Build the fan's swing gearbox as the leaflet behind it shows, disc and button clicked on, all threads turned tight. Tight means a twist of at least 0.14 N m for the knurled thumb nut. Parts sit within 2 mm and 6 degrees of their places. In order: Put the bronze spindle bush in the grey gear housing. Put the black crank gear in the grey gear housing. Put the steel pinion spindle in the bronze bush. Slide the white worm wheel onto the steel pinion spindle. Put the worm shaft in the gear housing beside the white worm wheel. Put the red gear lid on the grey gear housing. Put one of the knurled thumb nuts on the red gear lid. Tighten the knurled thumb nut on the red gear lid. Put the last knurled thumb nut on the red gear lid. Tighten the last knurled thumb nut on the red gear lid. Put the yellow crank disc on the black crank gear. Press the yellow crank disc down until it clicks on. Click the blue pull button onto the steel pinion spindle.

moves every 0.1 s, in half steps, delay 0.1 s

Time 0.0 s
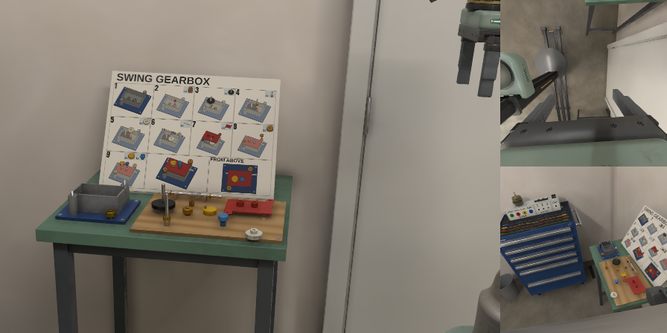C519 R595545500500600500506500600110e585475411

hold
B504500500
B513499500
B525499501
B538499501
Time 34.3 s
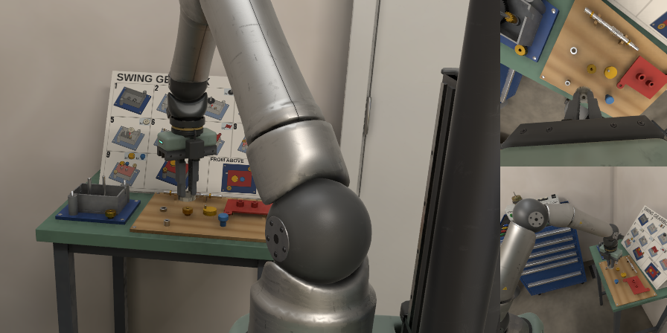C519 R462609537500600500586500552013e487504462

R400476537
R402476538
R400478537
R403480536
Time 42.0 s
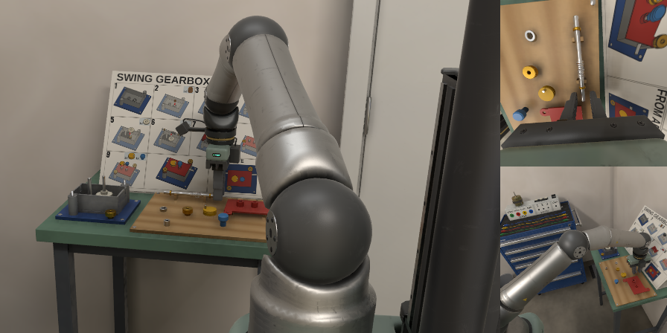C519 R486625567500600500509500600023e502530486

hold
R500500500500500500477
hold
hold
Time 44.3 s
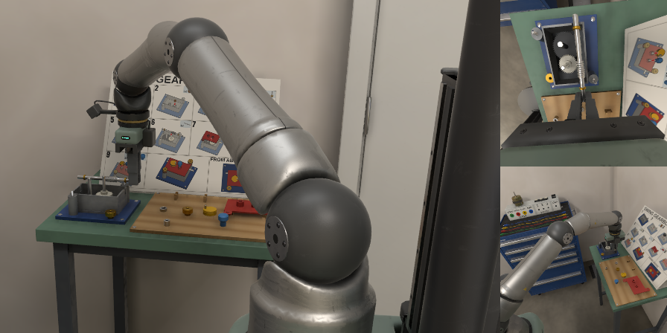C519 R439616555501600500510500599007e479532478

hold
R500500500
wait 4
R500502500
R500506500
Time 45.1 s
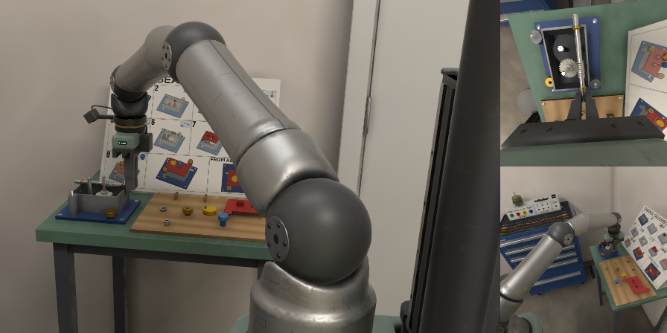C519 R438617555500600500510500599007e478532478

R500510500
R500512500
R500512500
R500510500
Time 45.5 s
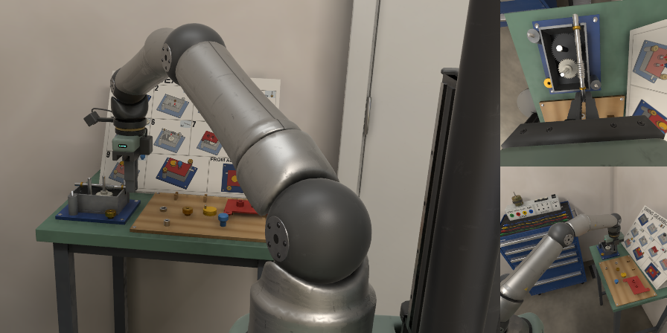C519 R438619555500600500510500599007e478534479

R500510500
R500508500
R500506500
R500504500
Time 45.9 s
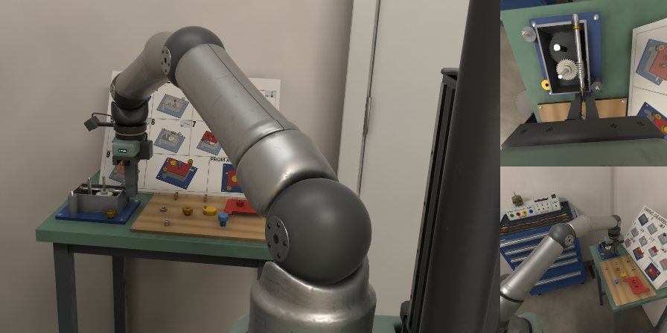C519 R439621555500600500510500599007e478534479

hold
R500500500500500500510
hold
hold
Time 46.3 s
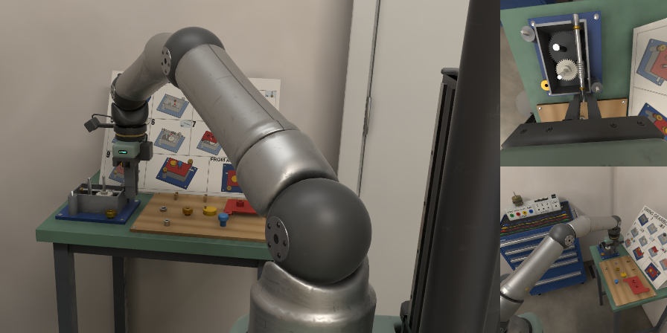C519 R439622555500600500510500599017e478534479

hold
hold
hold
R504480500500504500500
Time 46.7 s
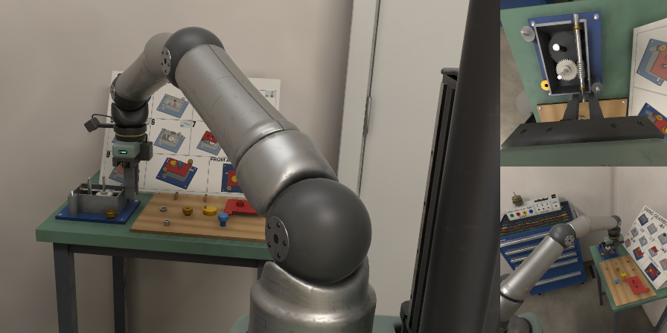C519 R438622555500600500510500599017e478534479

R513462501500510500500
R531470499500520500500
R545492498500530500540
R551500500500536500540
